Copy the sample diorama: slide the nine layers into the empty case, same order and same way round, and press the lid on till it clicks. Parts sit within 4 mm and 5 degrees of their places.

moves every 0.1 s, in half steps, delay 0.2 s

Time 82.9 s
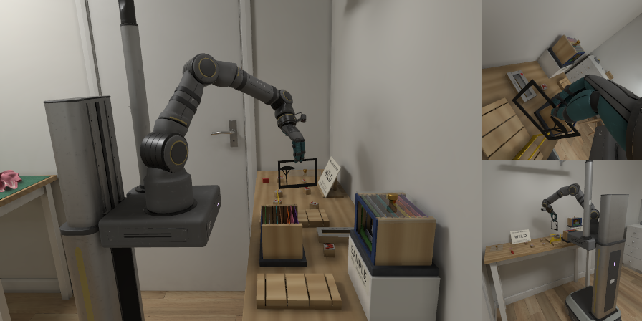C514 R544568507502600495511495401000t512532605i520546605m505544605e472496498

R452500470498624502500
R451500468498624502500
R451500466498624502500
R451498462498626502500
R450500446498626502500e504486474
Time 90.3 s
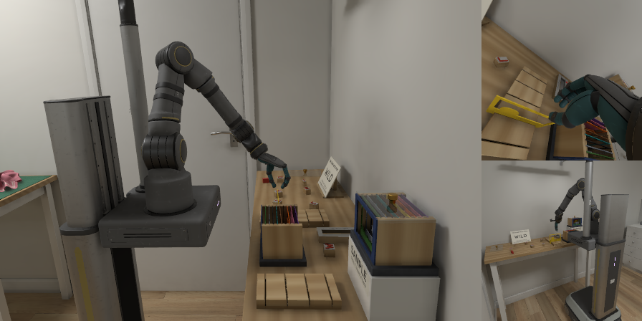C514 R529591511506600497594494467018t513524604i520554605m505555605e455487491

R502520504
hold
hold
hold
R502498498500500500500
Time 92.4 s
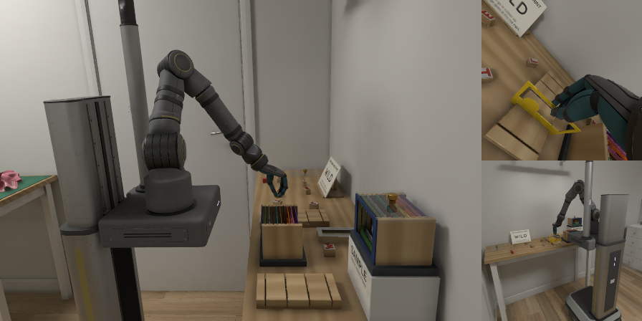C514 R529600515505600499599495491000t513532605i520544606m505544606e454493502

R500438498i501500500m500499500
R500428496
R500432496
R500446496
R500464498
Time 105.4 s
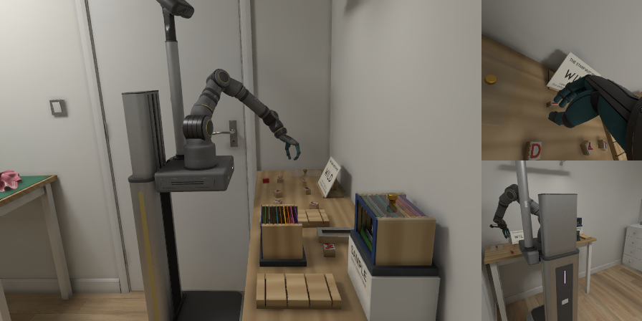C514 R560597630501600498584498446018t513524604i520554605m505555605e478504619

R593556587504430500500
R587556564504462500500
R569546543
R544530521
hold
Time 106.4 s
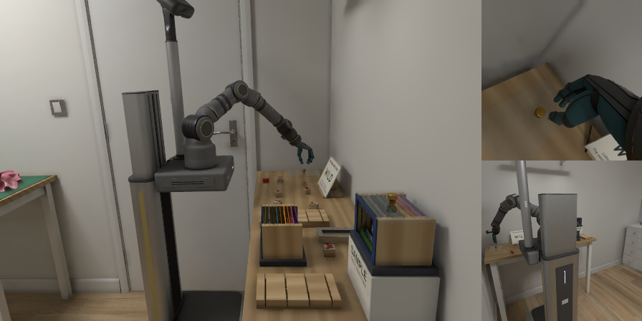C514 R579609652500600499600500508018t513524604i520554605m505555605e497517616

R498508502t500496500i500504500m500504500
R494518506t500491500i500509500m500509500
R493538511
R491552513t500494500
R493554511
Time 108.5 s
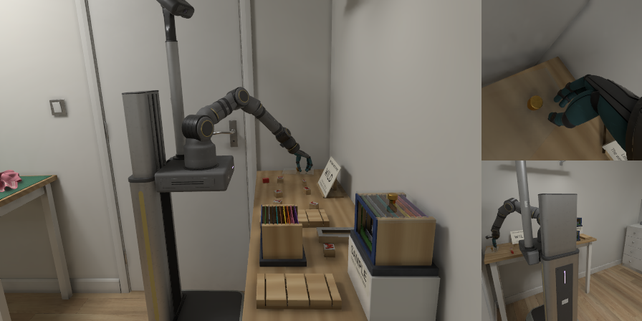C514 R578620654500600500600500507018t513524605i520554605m505554605e498524621

Rt500504500i500494500m500495500
Rt500505500i500494500m500495500
Rt500505500i499494500m500495500
Rt500505500m500495500
Rt500505500m500495500
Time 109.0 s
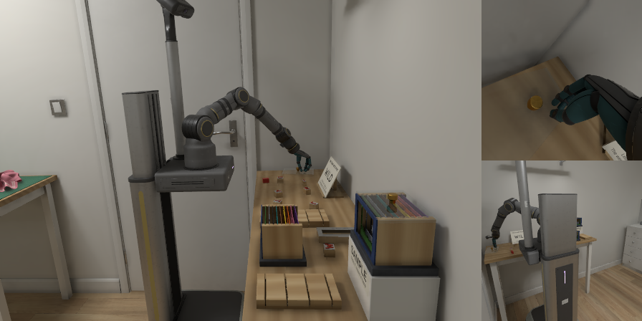C514 R578620654500600500600500507004t513530605i521545606m505547605e498524621

R500496498t500505500
R500488498t500504499i500497499m500498499
R500478498t501509497i499495498m499496498
R500462498t501511495i499494497m499494497
R500452498t502518492i497491496m499491495
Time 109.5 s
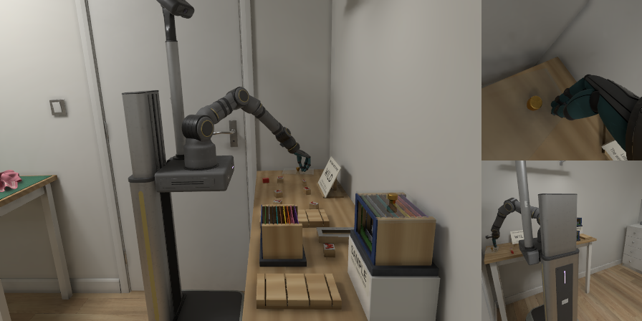C514 R578619654500600500600500507000t513535605i520542606m506542605e498524620

R500454498t502518492
R500462498
hold
hold
hold
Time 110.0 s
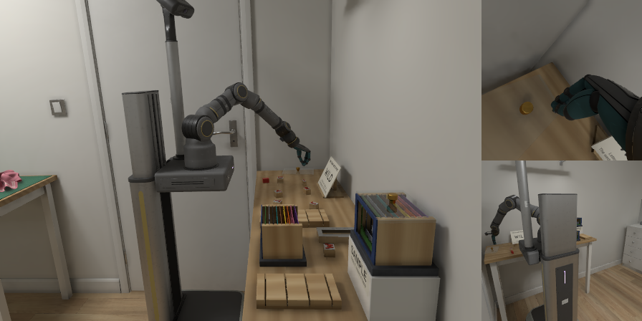C514 R578612654500600500600500507000t513538603i520542605m506540604e497519618

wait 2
R502492500t501513494i498492496m498495497
R500486500t500502498i500502500m499502499
R500486498t500490500i501509500m501512501
R500490498t500486501m501512501
Ri501509501m500511502
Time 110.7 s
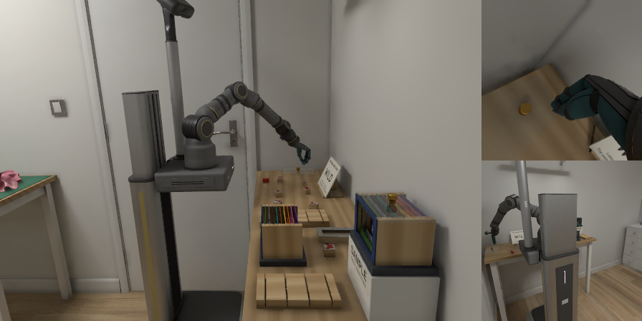C514 R578610654500600500600500507000t513538603i520543605m504540604e496518618

Ri500506500m500506501
hold
hold
hold
hold
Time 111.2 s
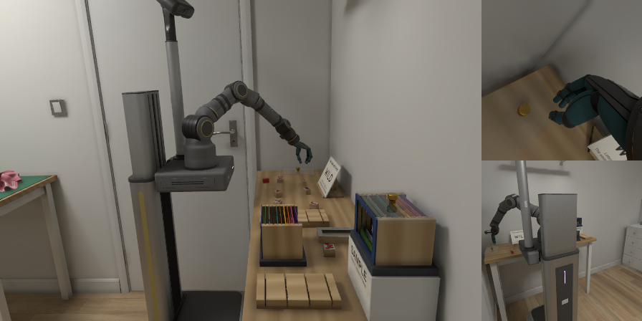C514 R578609654500600500600500507016t513525604i520553606m505554606e496517617

B500499500
B500490500
B500475501
B500460501
B500453501
B500454501
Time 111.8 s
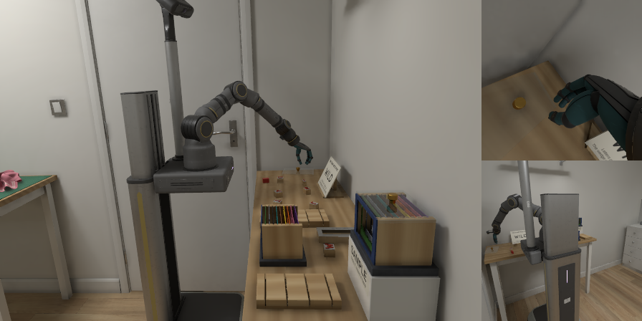C514 R577609648500600499600500508017t513524604i520554605m506554606e496517613

B500465501
B500481500
hold
hold
hold
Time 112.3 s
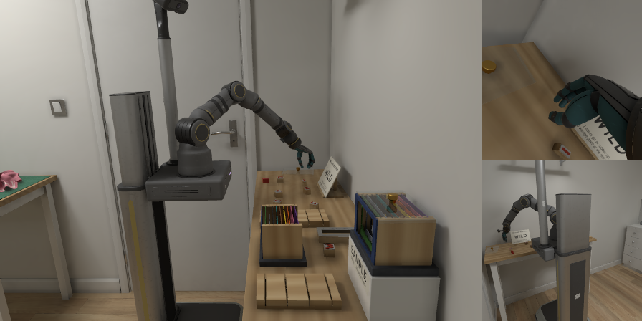C514 R575609630500600500600500508017t513524604i520554605m506554606e494517594

hold
R499498512500494500500
R497498534500484500500
R491498573500468500500
R488498605502452500500
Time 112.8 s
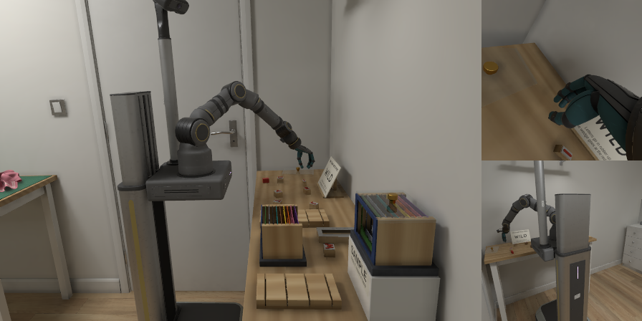C514 R575609632500600500600500509017t513524604i520554605m506554606e494517594

R486498631502442500500
R486498637502438500500
R489496617502448500500
R493496587502460500500
R496496550
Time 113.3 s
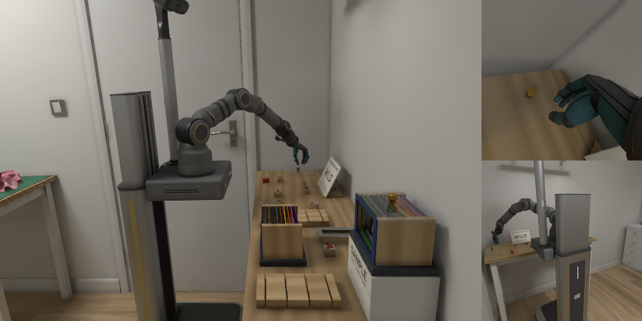C514 R573609653500600499592501540017t513524604i520554605m506554606e498523594

hold
R499498510
hold
hold
hold
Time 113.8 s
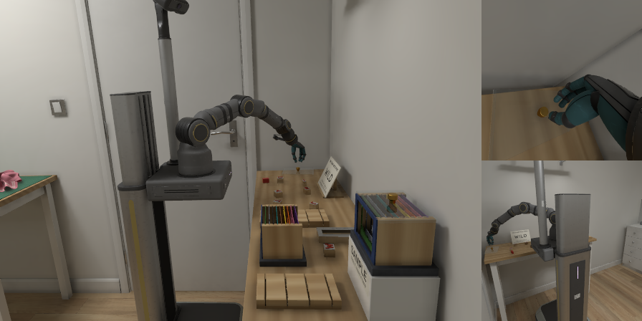C514 R572609662500600500586500552017t513524604i520554605m506554606e502530594

R498508500t500497500i500503500m500503500
R498520500t500491500i500509500m500509500
R498538502500498500500
R498552502t500493500
R498554500
R498546498
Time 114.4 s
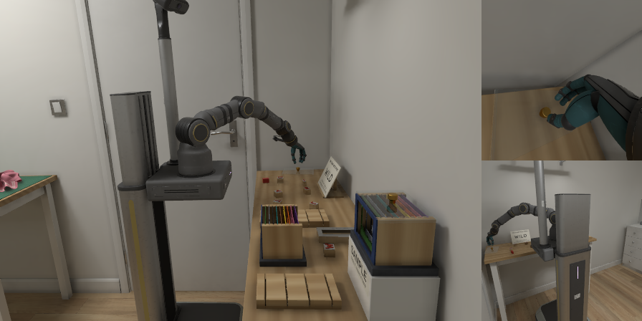C514 R572611663500600500586500552030t513518604i520561605m506561606e502532595

R500528498
R500514498
hold
hold
hold
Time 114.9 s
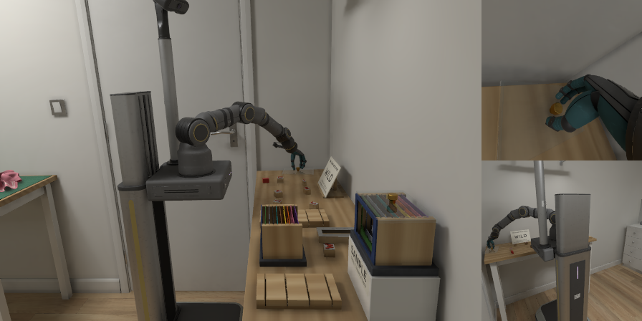C514 R572619663500600500585500552036t513515604i520563605m506563606e502537596

Rt500503500i500497500m500496500
Rt500505500i500495500m500494500
Ri500495500
Rt500504500i500495500m500494499
Rt500503500i500495500m500494500
Rt500503500i500495500m500494500
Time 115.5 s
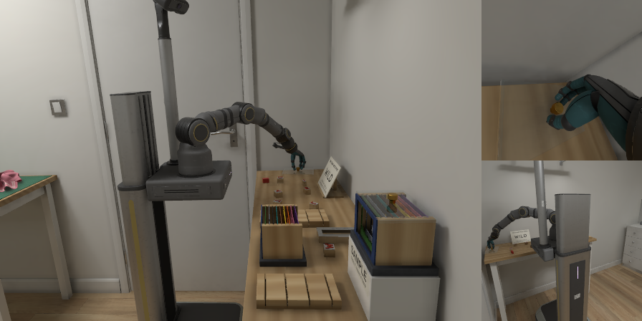C514 R572620663500600500585500552027t513519604i520559605m506558606e502538596

Rt500503500i500495500m500495500
Rt500504500i500495500m500500499
Rt500504500i500495500
Rt500499500i500494500
R500496498t499500500i500497500
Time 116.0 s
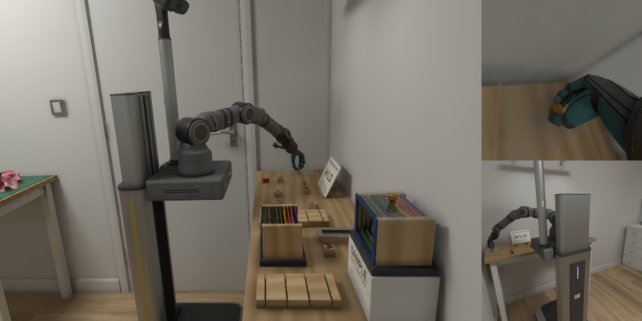C514 R572620663500600500585500552017t513523604i520552605m506552605e502538596

R500490498t500506498i499497498m500497499
R500478498t501513496i498496497m499494498
R500462498t501512497i498496498m499495499
R500450498
R500450498t501511497i499494498m500495498
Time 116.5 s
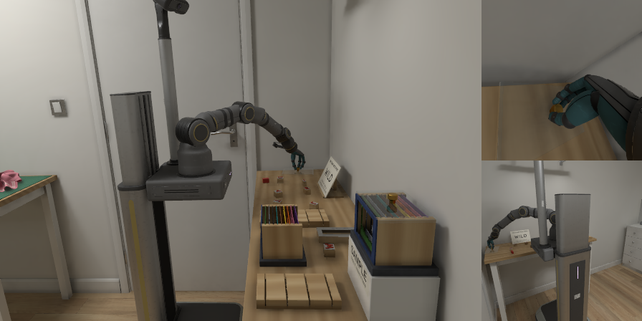C514 R572619663500600500585500552013t513525604i520549605m506552604e502537596

R500460498t501511497m500493497
Rt501513496i499492497m500492497
R500486498t502515495
Rt502516494m500492496
Rt502517494i498492497m500491496
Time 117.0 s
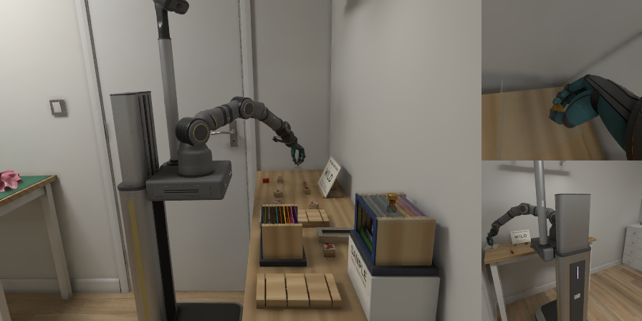C514 R572611663500600500585500552012t513526604i520548605m505552605e502532595

Rt501516495
hold
R498498498
R485492493
R467484484
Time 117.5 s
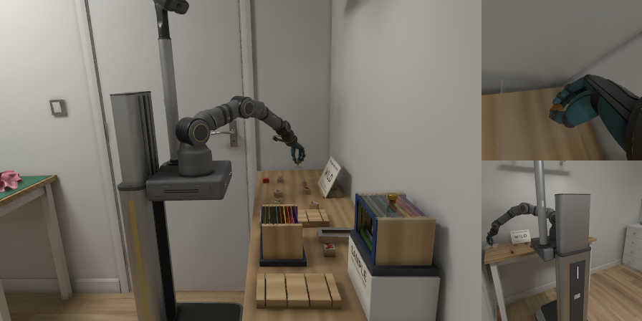C514 R572611663500600500585500552011t513526604i520548605m506552605e502531595

R435470467
R407460443500504500500
R399454407500512500500
R408454375500522500500
R432458347498532502500
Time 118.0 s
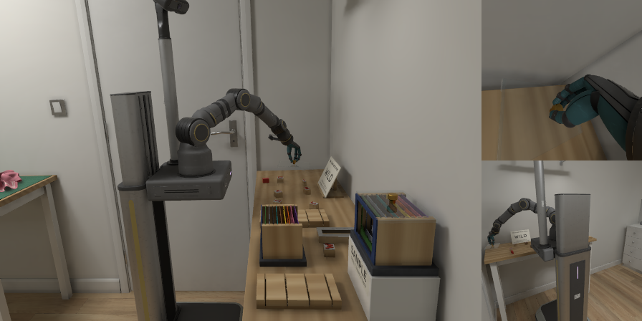C514 R564608660500600500585500552011t513526604i520548605m506552605e497520594

R457466329498538502500
R472472320498544502500
R480476317498546502500
R484476317498546500500
R484476317498546500500i499493498m499490496
